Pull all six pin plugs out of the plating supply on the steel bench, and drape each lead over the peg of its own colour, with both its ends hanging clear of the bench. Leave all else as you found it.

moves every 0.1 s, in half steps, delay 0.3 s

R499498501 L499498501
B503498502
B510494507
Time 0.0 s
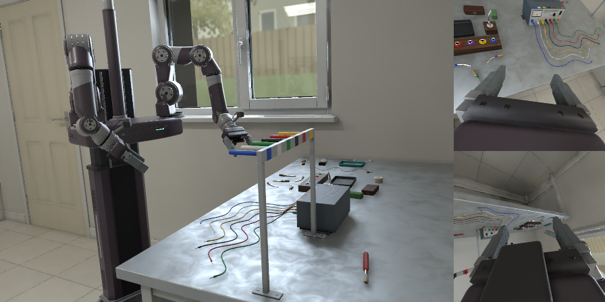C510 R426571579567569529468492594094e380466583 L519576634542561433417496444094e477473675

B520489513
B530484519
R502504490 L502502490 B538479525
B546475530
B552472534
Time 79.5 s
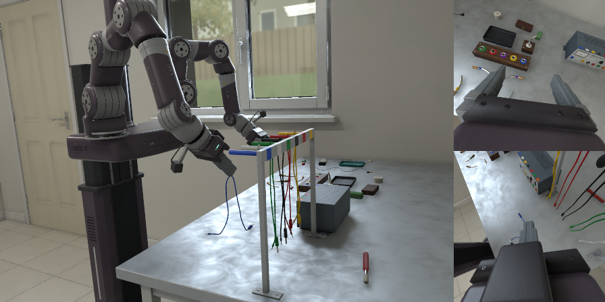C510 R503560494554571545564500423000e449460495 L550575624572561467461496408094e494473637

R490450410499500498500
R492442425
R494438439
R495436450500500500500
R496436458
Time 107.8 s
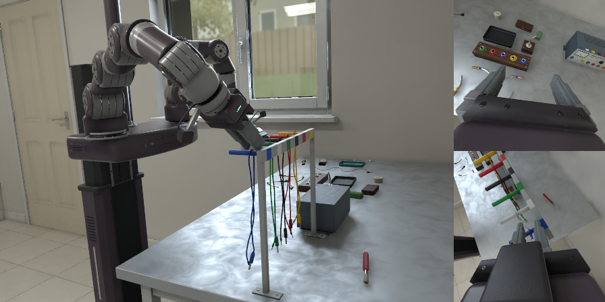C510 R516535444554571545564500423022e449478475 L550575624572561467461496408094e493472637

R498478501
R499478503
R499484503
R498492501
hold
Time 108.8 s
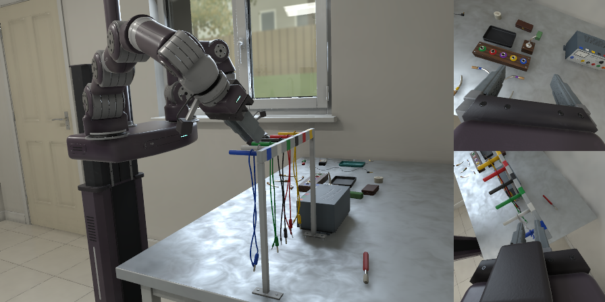C510 R515531444554571545564500423022e449476475 L550575624572561467461496408094e493472637

hold
hold
R481496511500500500503
R462494522500500500510
R439492535
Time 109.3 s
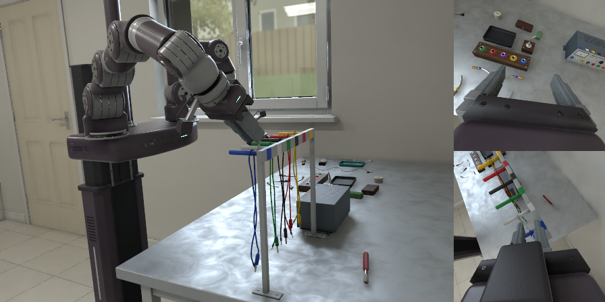C510 R515531444554571545564500423022e449476475 L550575624572561467461496408094e493472637

R422490542500500500525
R407488542
R402486541499498503526
R404488535
R411488532501498502511
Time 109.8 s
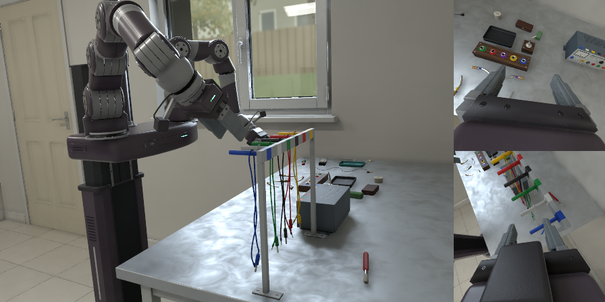C510 R502529452555570545563500423057e441464480 L550575624572561467461496408094e493472637

R430490525
R451492518
R474496510
hold
hold
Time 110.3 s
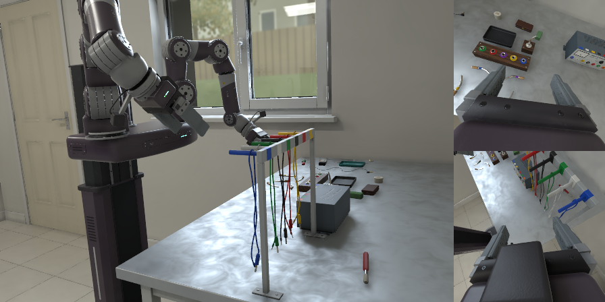C510 R480527460555571544563499423094e429452489 L550575624572561467461496408094e494473637

hold
hold
R496498502
hold
hold
hold
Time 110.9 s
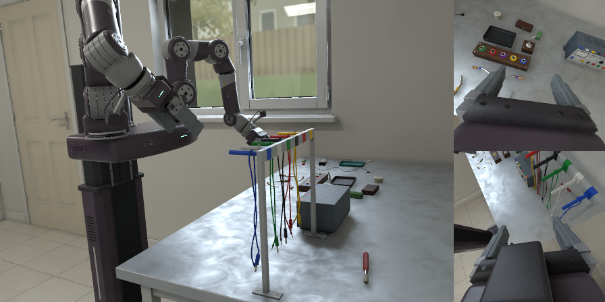C510 R479527460554571545564500423094e427451489 L550575624572561467461496408094e494472637

hold
hold
hold
hold
hold
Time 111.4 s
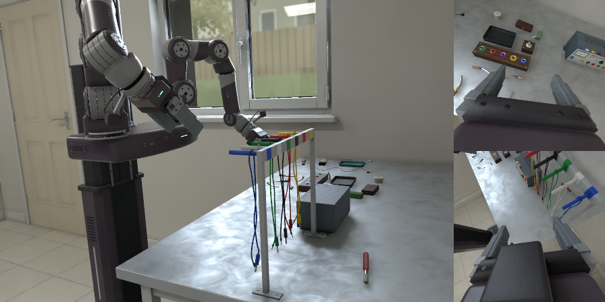C510 R478527460554571545564500423094e427451490 L550575624572561467461496408094e494472637

hold
hold
hold
hold
hold
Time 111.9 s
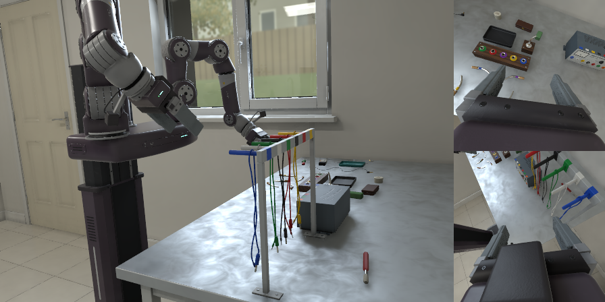C510 R478527460554571545564500423094e427451490 L550575624572561467461496408094e494472637

done
